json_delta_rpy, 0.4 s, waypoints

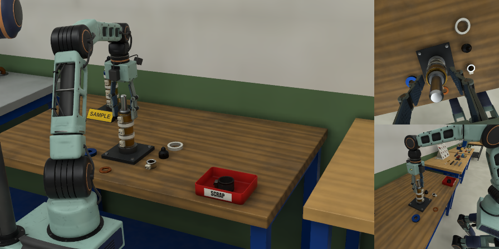R 548 162 165, 0 0 -100, -2 -100 0, 66. Base. Camera -904 -821 818, 82 42 -38, 44 -90 -4

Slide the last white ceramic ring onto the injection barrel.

{"arm": {"position": {"x": 7.0, "y": -8.7, "z": 81.1}, "rotation": {"roll": -0.5, "pitch": -0.2, "yaw": 0.0}}, "base": {"forward": 0.0, "left": 0.1, "turn_left": 0.0}}
